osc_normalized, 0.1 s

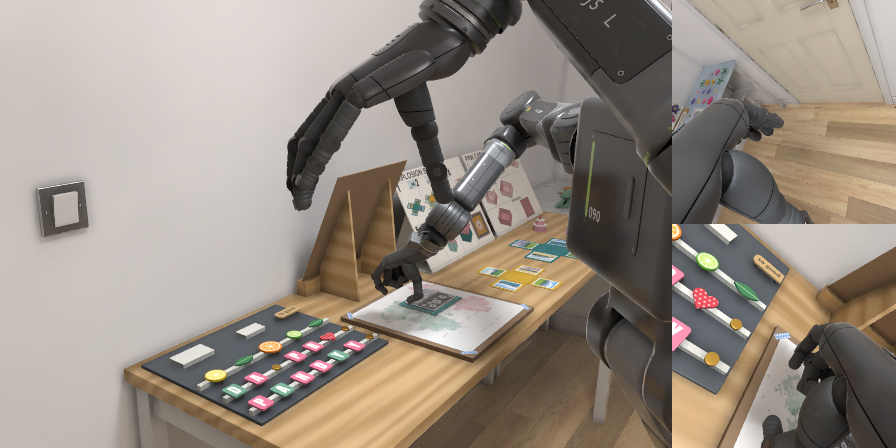R 282 -466 90, 0 0 -100, 77 -64 0, 32, tips 16 14 113, 15 79 109, 6 43 75, -10 40 67, -21 39 60. L 418 284 495, 0 0 -100, -100 0 0, 96, tips 15 12 123, 21 -106 124, 4 -106 125, -13 -107 122, -28 -104 102. Base. Camera 473 798 609, -4 -96 -27, -100 5 0

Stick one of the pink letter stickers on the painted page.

[0.103, 0.100, 0.002, 0.000, 0.000, 0.000, 0.31, -0.004, -0.003, -0.025, -0.003, 0.015, 0.009, 0.000, 0.000, 0.000, 0.000, 0.000, 0.000, 0.000, 0.000, 0.000, 0.000, 0.000, 0.000, 0.000, 0.000, 0.000, -1.00, 0.000, 0.000, 0.000, 0.000, 0.000, 0.000, 0.000, 0.000, 0.000, 0.000, 0.000, 0.000, 0.000, 0.000, 0.000, 0.000, 0.000, 0.000]
